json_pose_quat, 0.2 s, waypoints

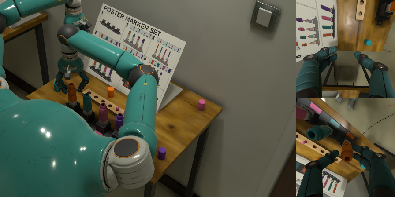R 413 188 119, 0 1 -100, -51 86 0, 34, tips 0 -26 146, 12 25 147, -12 25 147. L 591 297 172, 1 0 -100, -98 18 -1, 43, tips 0 31 146, 12 -29 147, -12 -29 147. Base. Camera -436 -502 1069, 67 30 -67, 47 -88 7
{"right": {"position": [0.413, 0.188, 0.119], "rotation": [0.002, -0.263, 0.965, 0.003], "gripper": 0.034, "thumb": [0.000, -0.026, 0.146], "index": [0.012, 0.025, 0.147], "middle": [-0.012, 0.025, 0.147]}, "left": {"position": [0.591, 0.297, 0.172], "rotation": [0.001, -0.640, 0.768, -0.004], "gripper": 0.043, "thumb": [0.000, 0.031, 0.146], "index": [0.012, -0.029, 0.147], "middle": [-0.012, -0.029, 0.147]}, "base": [0.000, 0.000, 0.000]}

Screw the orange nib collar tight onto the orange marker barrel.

{"right": {"position": [0.413, 0.189, 0.119], "rotation": [0.004, -0.656, 0.755, 0.002], "thumb": [0.000, -0.026, 0.145], "index": [0.012, 0.024, 0.147]}, "base": [-0.001, 0.000, 0.000]}
